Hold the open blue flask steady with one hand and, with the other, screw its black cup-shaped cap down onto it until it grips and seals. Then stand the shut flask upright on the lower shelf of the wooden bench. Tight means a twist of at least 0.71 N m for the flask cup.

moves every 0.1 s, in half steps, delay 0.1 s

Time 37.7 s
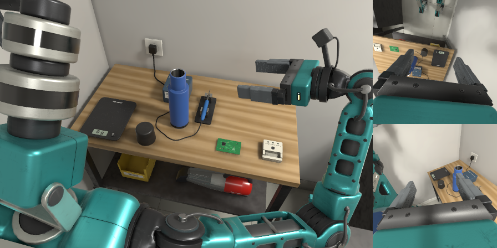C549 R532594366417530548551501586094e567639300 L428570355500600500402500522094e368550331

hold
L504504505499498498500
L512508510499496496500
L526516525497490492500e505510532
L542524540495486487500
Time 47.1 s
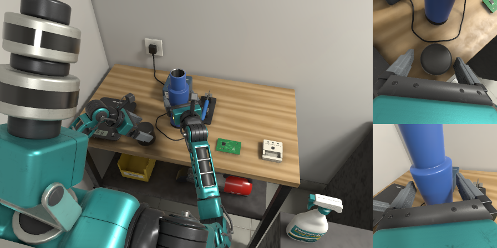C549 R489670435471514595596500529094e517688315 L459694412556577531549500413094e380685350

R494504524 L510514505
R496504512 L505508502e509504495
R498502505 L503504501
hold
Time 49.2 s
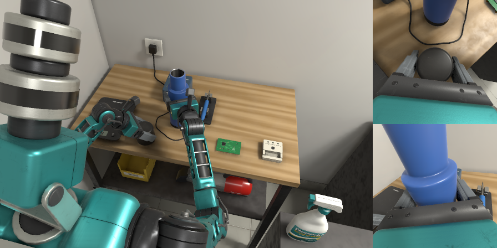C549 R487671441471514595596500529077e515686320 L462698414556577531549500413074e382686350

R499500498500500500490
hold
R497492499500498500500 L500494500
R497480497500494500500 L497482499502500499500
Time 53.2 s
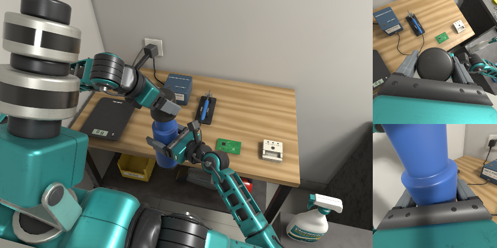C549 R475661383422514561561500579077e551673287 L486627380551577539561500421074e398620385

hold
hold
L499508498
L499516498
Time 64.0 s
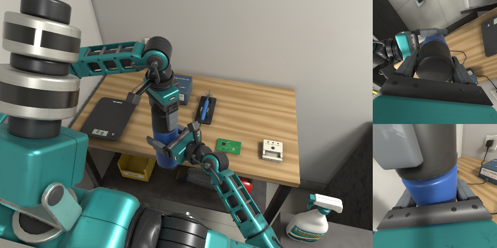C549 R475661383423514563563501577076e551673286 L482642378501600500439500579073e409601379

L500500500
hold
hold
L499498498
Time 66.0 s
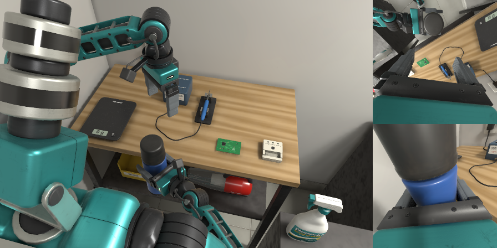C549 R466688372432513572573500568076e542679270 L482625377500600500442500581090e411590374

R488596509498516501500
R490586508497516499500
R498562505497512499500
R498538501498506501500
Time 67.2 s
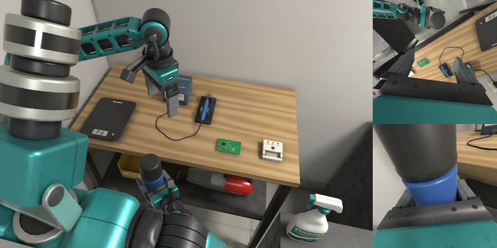C549 R463712374443514581582501557076e539683276 L482626377500600500442500581090e411590374

R502536499e500536500 L500538500e500538500
R502546499e504538505 L500548500e499544503
R502548499e505538509 L500550500e499544503
R500546500e504538505 L500546500e499544503
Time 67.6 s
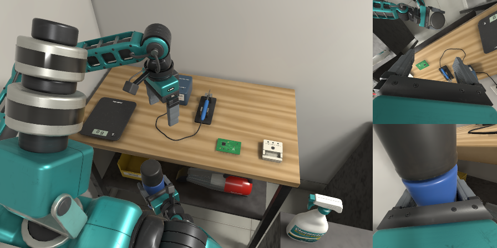C549 R463721374443514581582500557076e540690276 L482636378500600500442500581090e411598374

R500538500e499540498 L499538498e500540500
R500536500e499540496 L499536498e499538498
R500538500e499540498 L499538498e500540500
R502536499e499540496 L500538500e500538500
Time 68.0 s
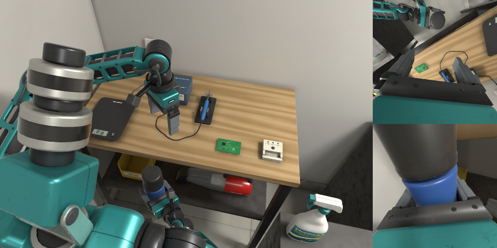C549 R463731374443514581582501557076e540699277 L482645377500600500442500581090e410608375

R502536499e499540496 L500538500e500538500
R499538498e500540500 L500540500e500540500
R500540500e500540500 L500540500e500540500
R500538500e499540498 L500540500e500540500
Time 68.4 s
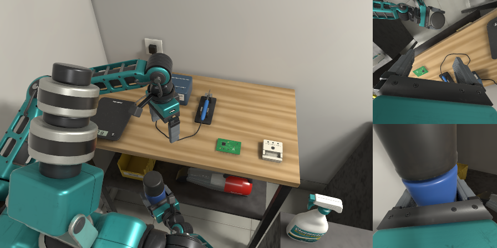C549 R463740374443514581582501557076e540707277 L482654378500600500442500581090e410616375

R502536499e499540496 L499538498e500538500
R502536499e499540496 L499538498e500540500
R500538500e499540498 L500538500e500540500
R500538500e500540500 L500540500e500540500
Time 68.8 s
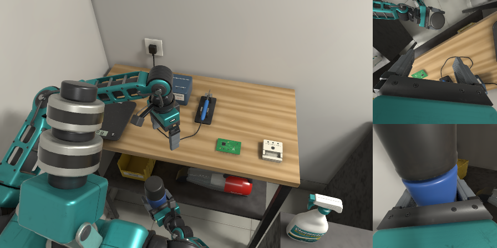C549 R463748374443514581582501557076e540716277 L482662377500600500442500581090e410625375

R500536500e499542496 L500538500e502538499
R500528500e493546486 L500528500e503536497
R500516500e490534484 L499516498e503524497
Re496514495 L499506498
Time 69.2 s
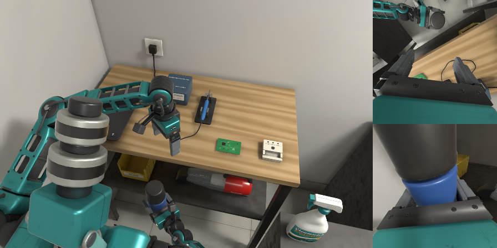C549 R463756374443514581582501557076e540726276 L482670378500600500442500581090e411634374

hold
L500502500
hold
hold
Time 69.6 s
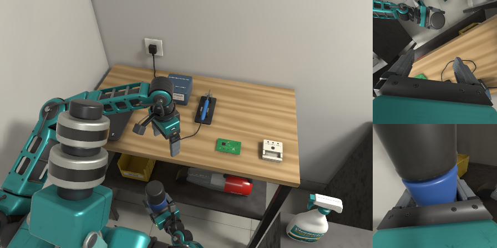C549 R463756374443514581582501557076e539727275 L482670377500600500442500581090e411635374

R500504513502504499500
R500510530501510497500
R501516555501518497500
R501524574500524500500
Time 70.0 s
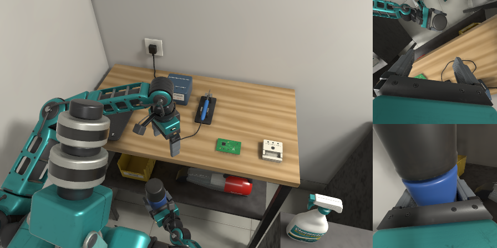C549 R463757379447514584585499553076e535730275 L482670377500600500442500581090e411635374

R503528590498526501500
R505530596498526501500
R508528593498524501500
R513522593500520500500
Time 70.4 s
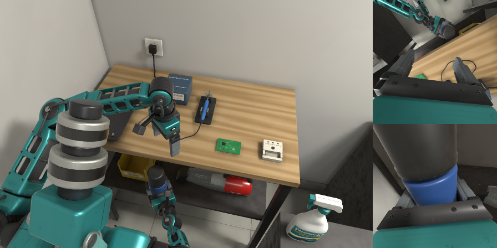C549 R463763399465514593593499536076e510741279 L482670377500600500442500581090e411635374

R513518589500518500500
R516518586500516500500
R510524569498510501500
R511526549497508499500
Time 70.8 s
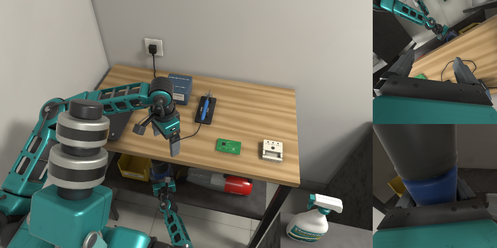C549 R467768419477513596597500523076e505741297 L482670377500600500442500581090e411635374

R507526525
R501522508
R503516501500500500500
R502508499
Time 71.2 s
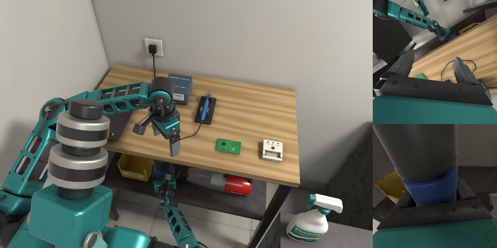C549 R467773423479514597598499521076e507738307 L482670378500600500442500581090e411635374

hold
hold
R502506499499500498516
hold
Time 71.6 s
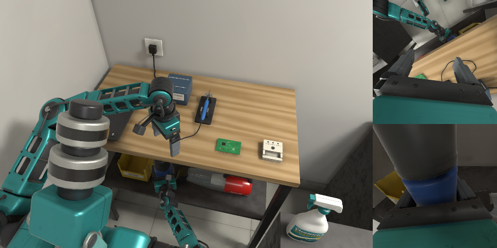C549 R468773423479513597598500521076e507737308 L482670377500600500442500581090e411635374

hold
hold
hold
hold
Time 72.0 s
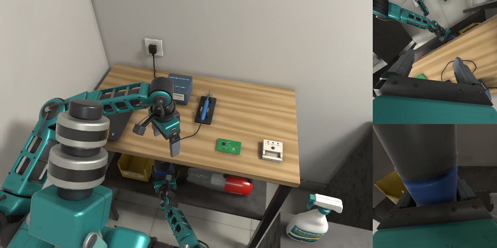C549 R468773423479514597598500521076e507737309 L482670377500600500442500581090e411635374

R499502498
hold
hold
R502500493
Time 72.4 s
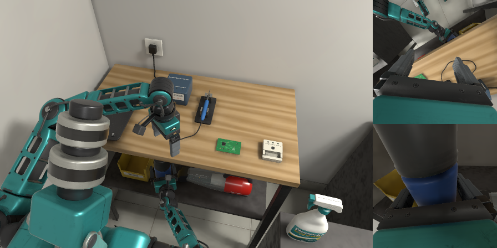C549 R468774423479514597598499521092e507737308 L482670377500600500442500581090e411635374

R504498482
R510498462
R512496447
R515490429
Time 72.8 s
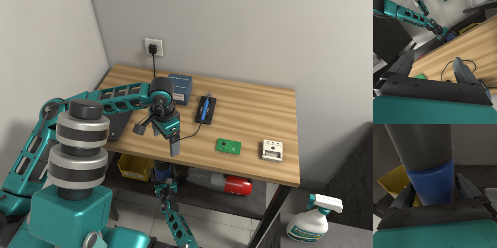C549 R469774417479514597598499521092e508739303 L482670377500600500442500581090e411635374

R521484416
R520482414
R516480422e512496417
R512484445e510494441
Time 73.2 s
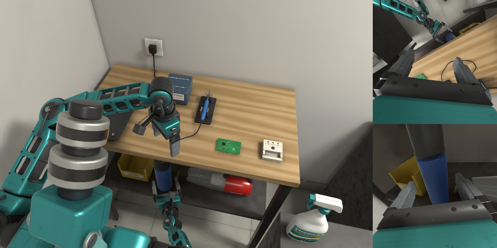C549 R473770399479514597598499521092e511740284 L482670377500600500442500581090e411635374

R507492468e509494467
R503496486e506496487
Re503498497
R500500500
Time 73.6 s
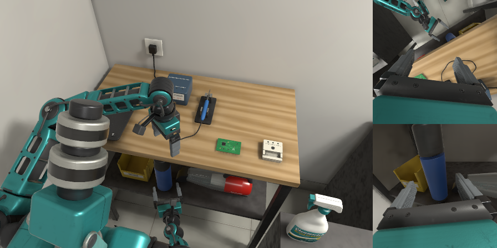C549 R474768393479514597598499521092e513739275 L482670377500600500442500581090e411635374

hold
hold
R500500500
hold
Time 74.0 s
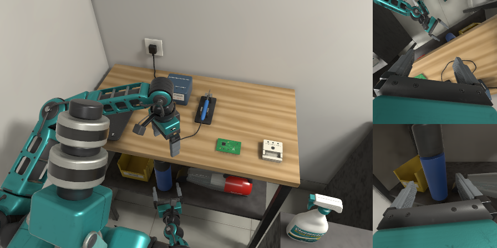C549 R474768393479514597598499521092e513739275 L482670377500600500442500581090e411635374

hold
hold
hold
hold
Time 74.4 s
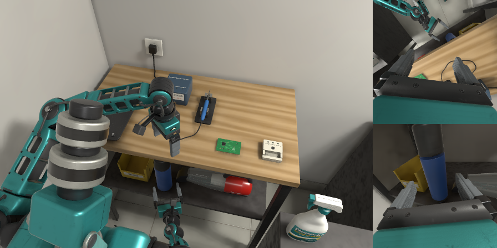C549 R474768393479514597598499521092e513739275 L482670377500600500442500581090e411635374

done
